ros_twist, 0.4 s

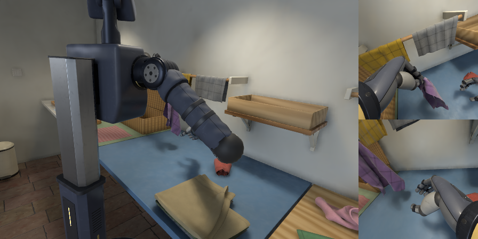R 432 -138 176, 16 81 -57, 98 -19 0, 37, tips 15 21 124, 21 72 126, 4 73 125, -12 73 121, -28 75 109. L 519 37 417, 6 -40 -92, -95 27 -18, 0, tips 13 -38 125, 20 -49 125, 4 -49 126, -12 -47 122, -28 -49 109. Base. Camera -486 -649 556, 82 50 -27, 53 -84 5

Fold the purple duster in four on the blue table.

right_twist: {linear: {x: 0.000, y: 0.000, z: 0.000}, angular: {x: 0.00, y: 0.00, z: 0.00}}
right_gripper: {position: 0.037}
right_thumb: {thumb_x: 0.000, thumb_y: 0.000, thumb_z: 0.000}
right_index: {index_x: 0.000, index_y: 0.000, index_z: 0.000}
right_middle: {middle_x: 0.000, middle_y: 0.000, middle_z: 0.000}
right_ring: {ring_x: 0.000, ring_y: 0.000, ring_z: 0.000}
right_little: {little_x: 0.000, little_y: 0.000, little_z: 0.000}
left_twist: {linear: {x: 0.000, y: 0.000, z: 0.000}, angular: {x: 0.00, y: 0.00, z: 0.00}}
left_gripper: {position: 0.000}
left_thumb: {thumb_x: 0.000, thumb_y: 0.000, thumb_z: 0.000}
left_index: {index_x: 0.000, index_y: 0.000, index_z: 0.000}
left_middle: {middle_x: 0.000, middle_y: 0.000, middle_z: 0.000}
left_ring: {ring_x: 0.000, ring_y: 0.000, ring_z: 0.000}
left_little: {little_x: 0.000, little_y: 0.000, little_z: 0.000}
cmd_vel: {linear: {x: 0.000, y: 0.000}, angular: {z: 0.000}}
